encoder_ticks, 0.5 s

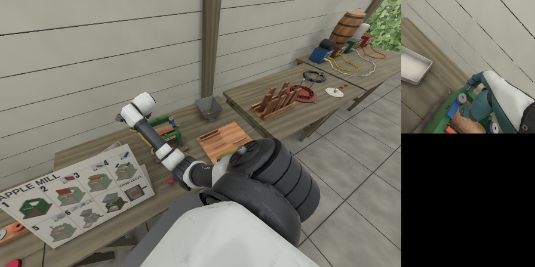R joints 30 0 91 -6 -84 9, 580 -251 953, 0 0 -100, 98 -19 0, 42, tips 15 18 124, 24 75 125, 6 75 125, -10 41 65, -21 39 59. Torso joints 399. Base. Head -50 51. Camera 46 -61 1495, 39 -48 -79, -77 -64 1
2387,2050,3084,1974,1094,2154,42,15,18,124,24,75,125,6,75,125,-10,41,65,-21,39,59,399,0,0,2048,1474,2631

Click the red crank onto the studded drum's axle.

2388,2051,3085,1975,1091,2154,42,14,18,124,24,75,125,6,75,125,-10,41,65,-21,39,59,399,0,0,2048,1476,2631
